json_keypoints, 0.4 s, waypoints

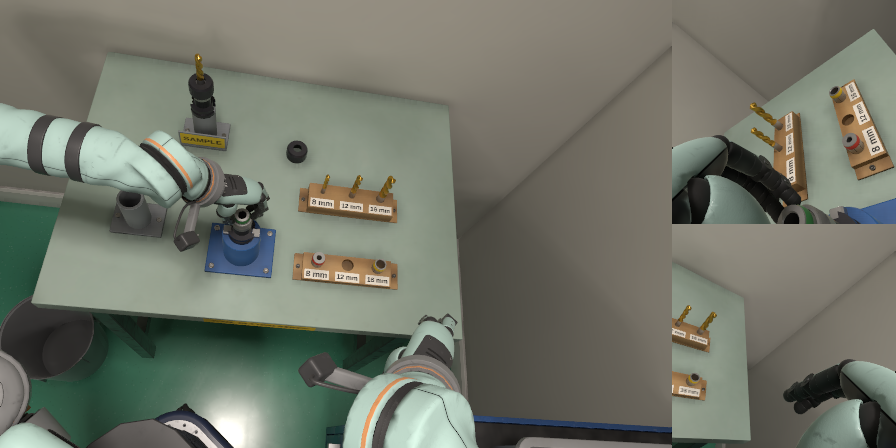R 423 -74 356, 0 0 -100, 100 0 0, 81, tips 13 -10 103, 18 89 104, 3 90 105. L 478 225 163, 0 0 -100, -91 41 0, 21, tips 13 -21 105, 18 -56 105, 3 -54 104. Base. Camera 250 -2 875, 41 14 -90, 66 -73 18
{"right": {"points": [423.3, -74.1, 475.7, 372.6, -74.1, 355.9, 473.2, -74.1, 355.6], "thumb": [12.6, -10.3, 103.3], "index": [17.8, 89.0, 104.3], "middle": [3.4, 89.6, 105.3]}, "left": {"points": [478.5, 225.1, 283.1, 459.5, 233.3, 163.1, 497.3, 216.5, 163.1], "thumb": [13.1, -21.3, 104.7], "index": [17.8, -56.3, 105.0], "middle": [3.5, -54.2, 104.4]}, "base": [0.0, 0.0, 0.000]}

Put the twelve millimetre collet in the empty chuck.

{"right": {"points": [423.5, -74.0, 475.7, 372.8, -74.0, 355.9, 473.4, -74.0, 355.6]}, "left": {"points": [483.8, 223.9, 309.4, 462.2, 232.6, 189.4, 504.7, 214.2, 189.4], "thumb": [13.0, -19.9, 104.7], "index": [17.8, -57.9, 105.0], "middle": [3.4, -59.2, 105.4]}, "base": [0.2, 0.1, 0.000]}
